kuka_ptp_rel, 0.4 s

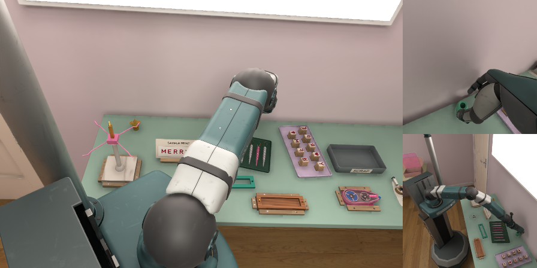R joints -29 76 59 3 34, 707 393 75, -2 38 -93, 100 4 0, 28, tips 15 17 124, 15 76 126, 6 43 75. Torso joints 740. Base. Camera -53 -167 872, 44 53 -72, 81 -59 6

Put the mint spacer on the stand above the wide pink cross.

PTP_REL {A1 0.09, A2 2.66, A3 -2.08, A4 -0.99, A5 0.48}
GRIP(27.6)
